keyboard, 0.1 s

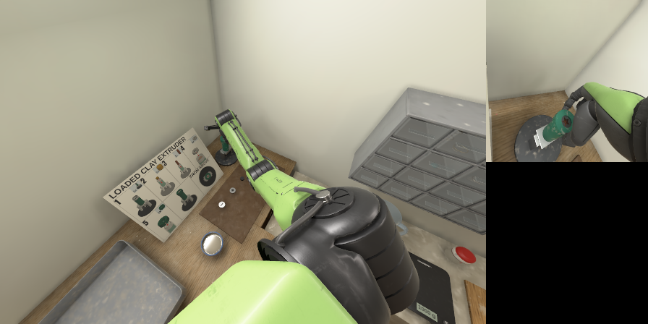R -98 600 639, -1 100 0, -12 0 99, 23, tips 3 19 124, 24 70 125, 6 45 69, -10 42 62. Base. Head -38 52. Camera 754, 0 78 62, 100 0 0

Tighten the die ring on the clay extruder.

> x13 thumb 1 0 0
